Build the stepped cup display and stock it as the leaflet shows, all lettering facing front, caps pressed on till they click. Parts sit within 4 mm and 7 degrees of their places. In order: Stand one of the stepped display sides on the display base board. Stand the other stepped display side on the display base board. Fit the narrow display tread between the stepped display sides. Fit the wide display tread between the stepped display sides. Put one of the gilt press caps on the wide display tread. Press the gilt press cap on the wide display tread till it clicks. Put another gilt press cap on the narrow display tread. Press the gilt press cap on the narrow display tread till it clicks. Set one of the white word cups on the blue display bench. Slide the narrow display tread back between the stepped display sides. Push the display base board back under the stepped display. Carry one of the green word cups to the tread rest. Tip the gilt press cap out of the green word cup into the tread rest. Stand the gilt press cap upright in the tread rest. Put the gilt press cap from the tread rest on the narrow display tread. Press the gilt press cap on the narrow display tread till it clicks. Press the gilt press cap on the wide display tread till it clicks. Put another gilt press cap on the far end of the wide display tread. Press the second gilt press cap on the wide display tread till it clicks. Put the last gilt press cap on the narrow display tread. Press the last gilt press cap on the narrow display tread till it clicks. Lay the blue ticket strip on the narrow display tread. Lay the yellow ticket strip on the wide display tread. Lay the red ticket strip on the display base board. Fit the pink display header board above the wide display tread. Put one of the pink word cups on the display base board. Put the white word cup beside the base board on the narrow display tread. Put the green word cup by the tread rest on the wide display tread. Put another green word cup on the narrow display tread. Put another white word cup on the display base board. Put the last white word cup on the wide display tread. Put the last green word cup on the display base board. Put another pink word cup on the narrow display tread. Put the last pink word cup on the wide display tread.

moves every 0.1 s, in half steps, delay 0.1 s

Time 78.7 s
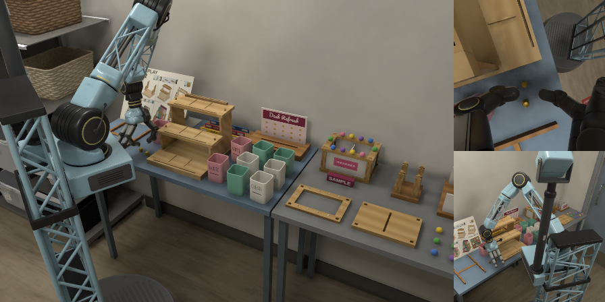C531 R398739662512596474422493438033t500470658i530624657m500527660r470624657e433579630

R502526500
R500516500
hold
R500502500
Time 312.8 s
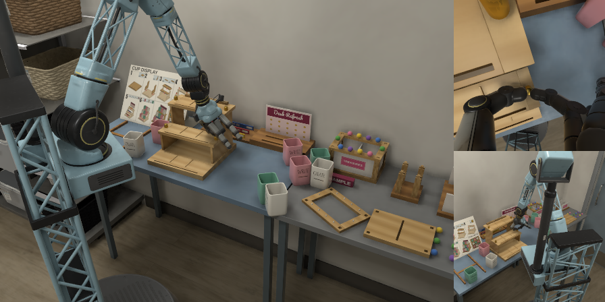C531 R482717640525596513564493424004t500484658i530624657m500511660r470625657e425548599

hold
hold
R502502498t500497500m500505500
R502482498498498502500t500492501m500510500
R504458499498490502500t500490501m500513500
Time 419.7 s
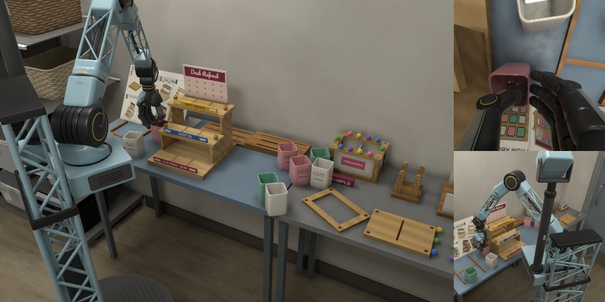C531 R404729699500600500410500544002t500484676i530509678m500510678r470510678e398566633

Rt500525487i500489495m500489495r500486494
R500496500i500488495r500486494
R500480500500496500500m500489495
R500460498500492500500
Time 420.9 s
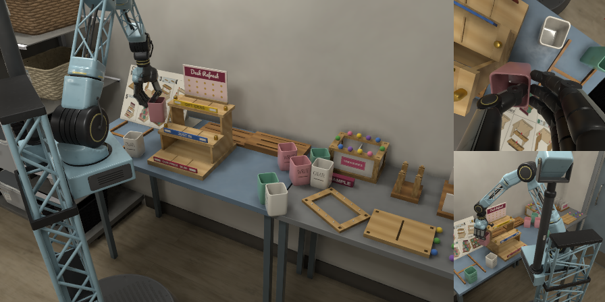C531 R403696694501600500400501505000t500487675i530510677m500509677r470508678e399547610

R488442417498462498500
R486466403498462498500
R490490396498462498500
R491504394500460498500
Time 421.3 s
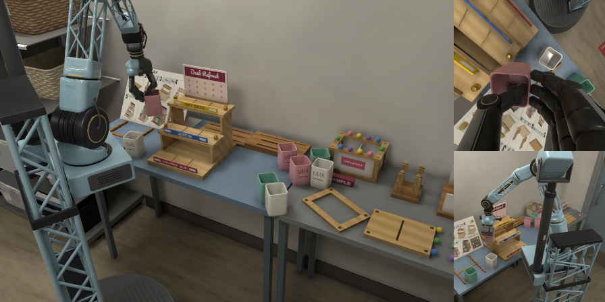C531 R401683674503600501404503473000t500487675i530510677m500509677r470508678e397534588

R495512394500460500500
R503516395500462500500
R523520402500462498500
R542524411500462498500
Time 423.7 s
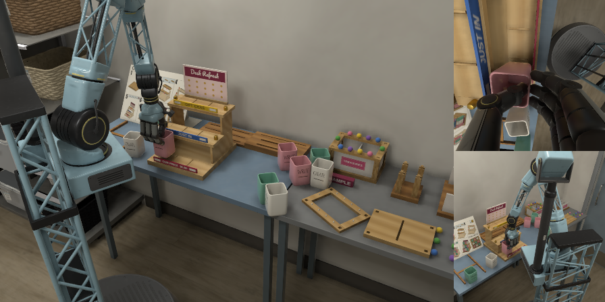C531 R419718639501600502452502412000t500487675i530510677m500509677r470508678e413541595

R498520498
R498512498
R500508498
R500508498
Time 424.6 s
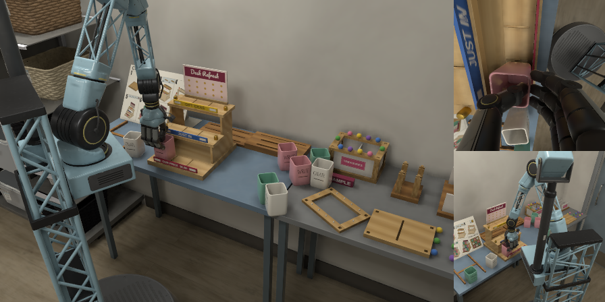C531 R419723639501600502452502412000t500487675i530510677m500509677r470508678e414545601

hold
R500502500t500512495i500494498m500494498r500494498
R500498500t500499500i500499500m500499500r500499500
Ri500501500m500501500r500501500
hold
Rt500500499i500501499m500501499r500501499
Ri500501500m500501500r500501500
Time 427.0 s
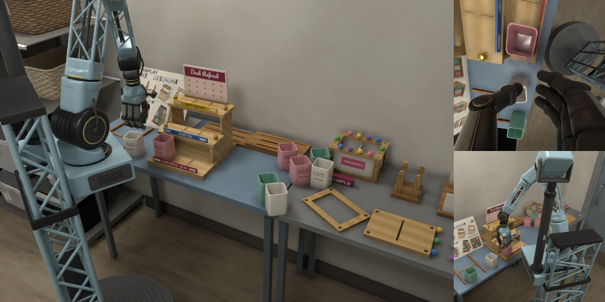C531 R395703652501600501465501406024t500475675i530523678m500523678r470523678e402537593

R430548536498490502500
R457552522500492502500
R481548509502494502500
R494540503
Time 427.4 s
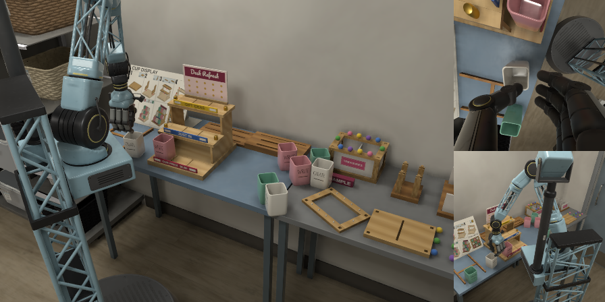C531 R383712658500600499470499404024t500475675i530523678m500523678r470523678e400543604

R500528500
R502516498500500500500
R502508498
hold
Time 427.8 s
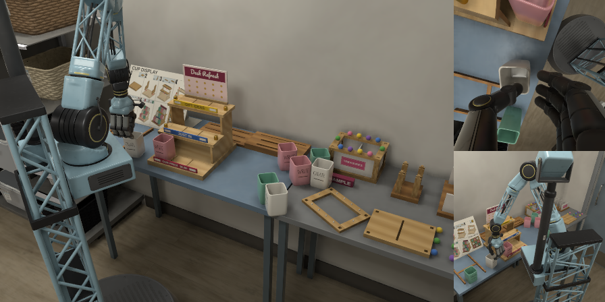C531 R382719658500600500472500404024t500475675i530523678m500523678r470523678e400547610

hold
hold
R500520498t500502500i500497500m500498500r500498500
R500540498t500504500i500495500m500495500r500495500
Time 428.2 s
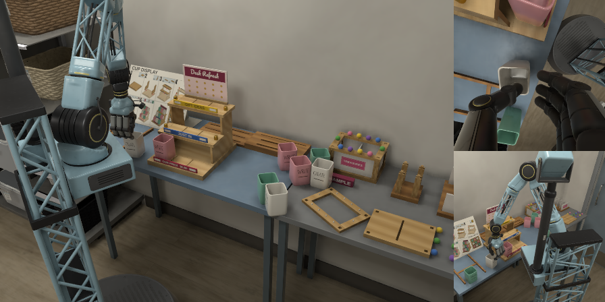C531 R382719658500600500472500404024t500475675i530523678m500523678r470523678e399547610

R500546500i500495500
R502538500t500504501i500494500m500495500r500495500
R502526500t500504501i500494500m500495500r500495500
R500516500t500504500i500494500m500495500r500495500
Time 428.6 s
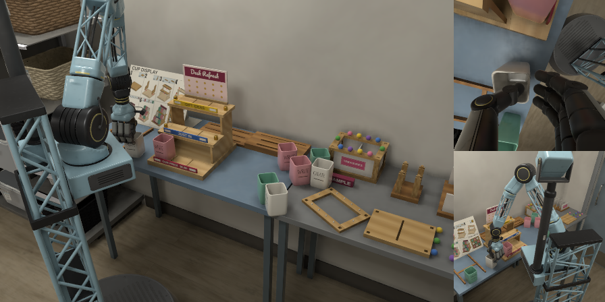C531 R382728658500600500472500404015t500479676i530517678m500517678r470518678e398553619

Rt500506500i500494500m500495500r500495500e482500504
R500500498t500506500i500494500m500495500r500495500
Rt500505500i500494500m500495500r500495500
Rt500501500m500495500r500495500
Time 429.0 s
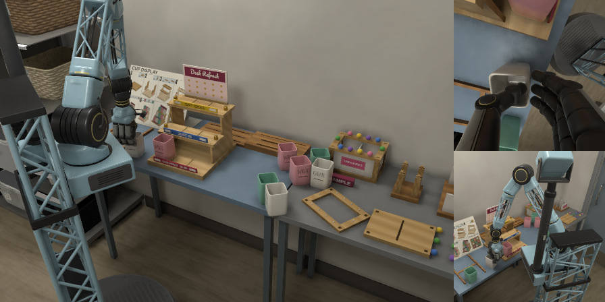C531 R382729658500600500472500404005t500484676i530511678m500512678r470513678e396553620

Rt500506498i500496498m500498499r500498499
Rt500515493i500492496m500494497r500494497
Rt500524488i500488494m500490495r500490495
Rt500525486i500487493m500489494r500488494
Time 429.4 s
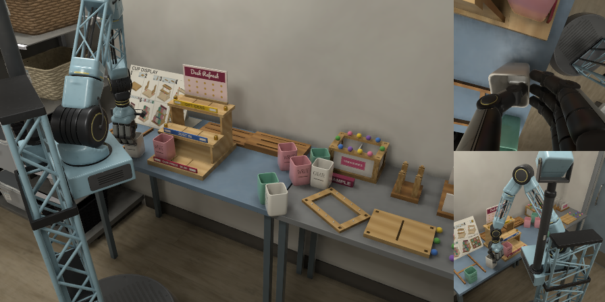C531 R382730658500600500472500404000t500486676i530508678m500509678r470510678e396553620

R500496500t500525487i500486494m500488495r500487494
R500480500
R502460500502502500500
R506432499502506500500
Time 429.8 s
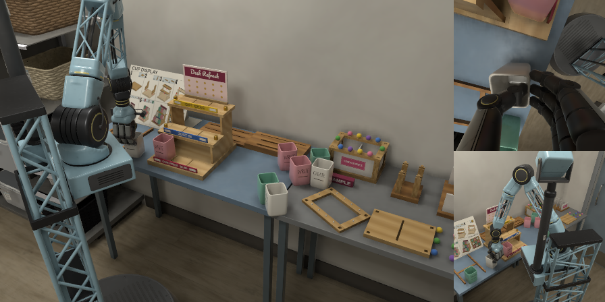C531 R382728658500600500472500404000t500487675i530508678m500509677r470509677e396552619

R512410498502508500500
R522396501502508500500
R536394501502508500500
R553400501502508500500
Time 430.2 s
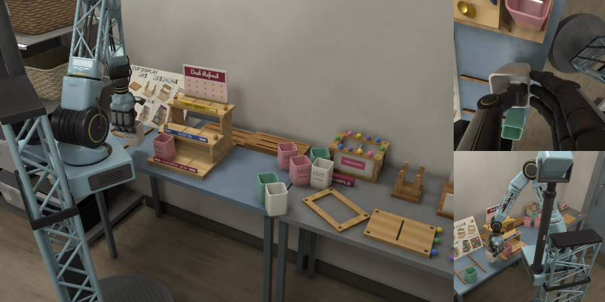C531 R385711658500600501467501406000t500487675i530508678m500509677r470509677e399542603

R567408501502508500500
R581420503502510500500
R591434501502510498500e502480441
R601448502502510498500e504486457
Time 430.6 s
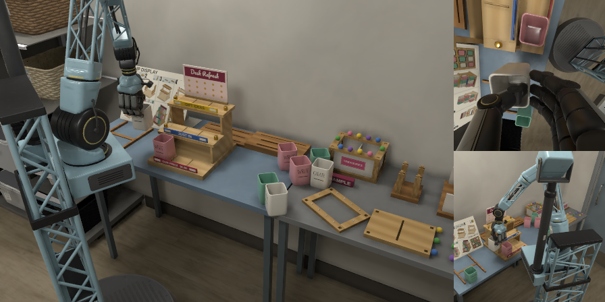C531 R400691658501600503460503408000t500487675i530508678m500509677r470509677e402533581

R605456502502508498500e512492468
R607468501502508500500e519498479
R601482500502508498500
R575506502502508498500
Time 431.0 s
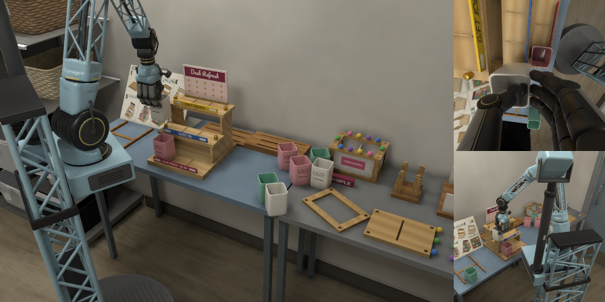C531 R422683659501600504455504411000t500487675i530508678m500509677r470509677e406532576

R542526500502506498500
R518534500
R504532501
R498522500
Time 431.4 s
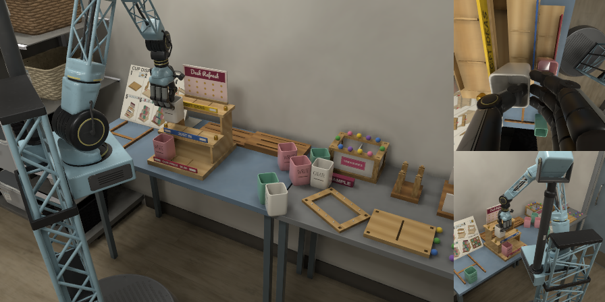C531 R430687659502600504452505412000t500487675i530508678m500509677r470509677e410534579

R498514498
R500506498
R502504498
hold
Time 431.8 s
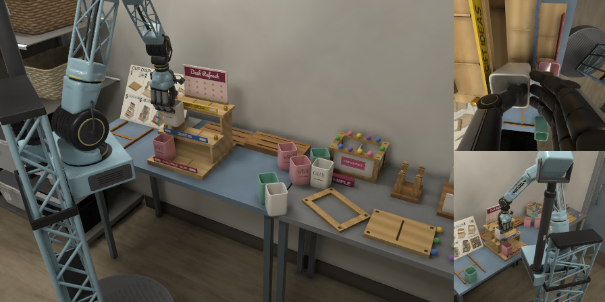C531 R430691659502600504452505412000t500487675i530508678m500509677r470509677e411535582

hold
hold
R503504504498500500500
R505514507494502503500
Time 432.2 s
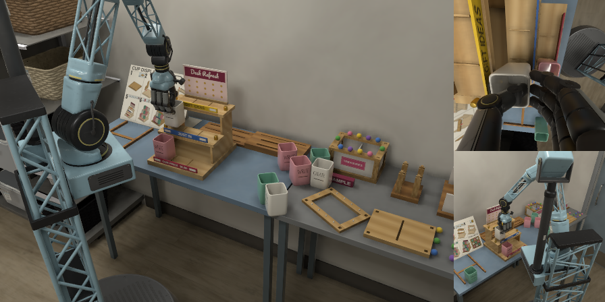C531 R430691659503600505452505412000t500487675i530508678m500509677r470509677e412536582

R503524508494502503500
R500526502496500503500
R498520498
R500514498
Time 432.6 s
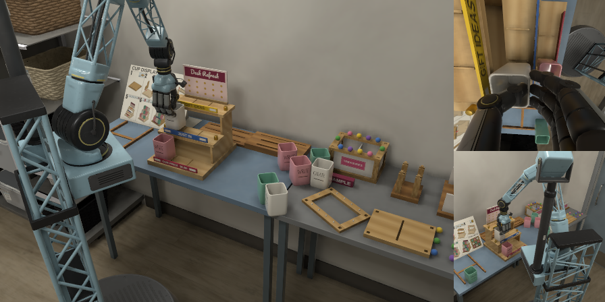C531 R431696660500600500451501413000t500487675i530508678m500509677r470509677e416539588

R500508498
R498506498
hold
hold
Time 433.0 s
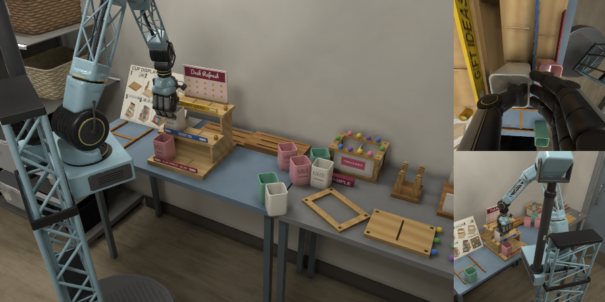C531 R431698660500600501451501413000t500487675i530508678m500509677r470509677e416540589

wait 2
Rt500512495i500493497m500494498r500494498
R500498500t500501500i500499500m500499500r500499500
Rt500499500i500501500m500501500r500501500
hold
Rt500500499i500501499m500501499r500501499
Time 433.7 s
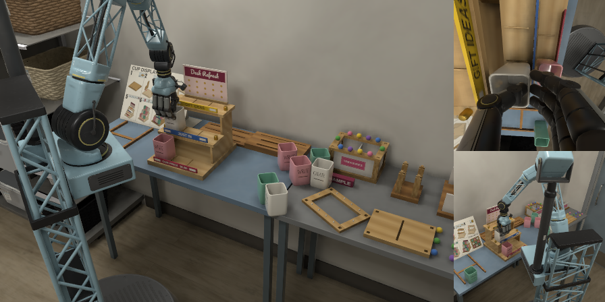C531 R431698660501600501451501413002t500485676i530509679m500510678r470511678e416539588

Rt500499499
Rt500496500i500505500m500505500r500505500
Rt500491500i500511500m500510500r500509500
Rt500489500i500512500m500511501r500511501
Rt500493500
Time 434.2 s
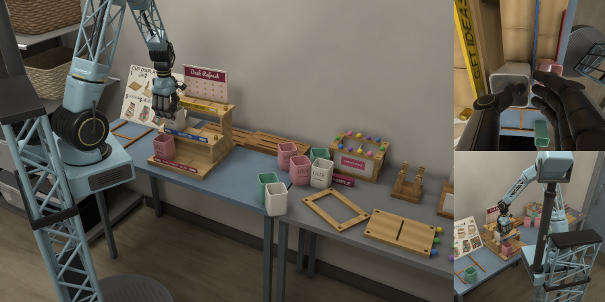C531 R431698660501600501451501413014t500480676i530516678m500517677r470517677e416539588

Rt500497500
R500498498
R500482498m500501500
R500460500
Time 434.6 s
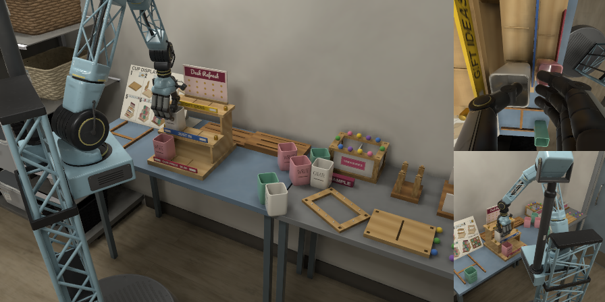C531 R431698660501600501451501413024t500475676i530523678m500522678r470523678e416539588

R492450501
R482456502
R453474511
R420490519
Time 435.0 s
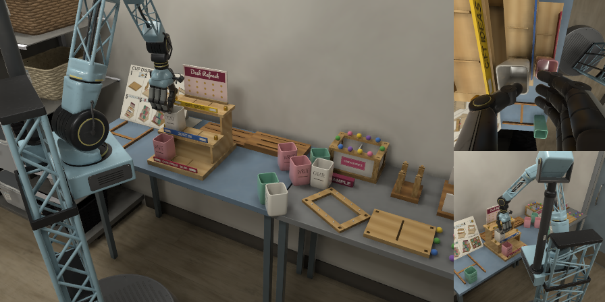C531 R428689660501600501451501413025t500475676i530523678m500523678r470523678e412536583

R398504522498502500500
R390512523
R390520523
R390524523e467510541
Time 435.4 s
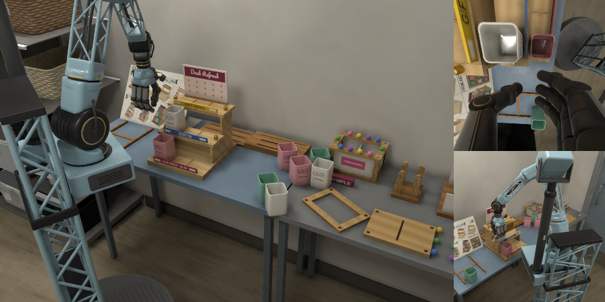C531 R407690665501600500450501413025t500475676i530523678m500523678r470523678e406536586

R392526523e466512543
R392528523500500502500e466514547
R394530523
R394530523
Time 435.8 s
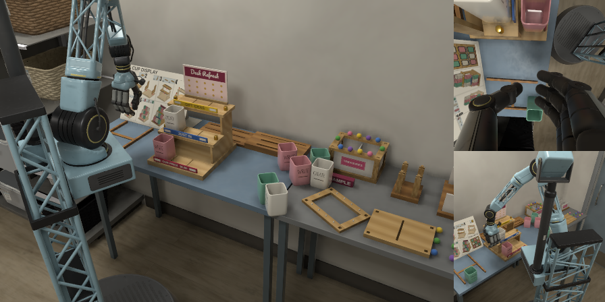C531 R381696670501600500450500413025t500475676i530523678m500523678r470523678e397539598

R392530521
R392532521500502502500
R394532523
R396534523
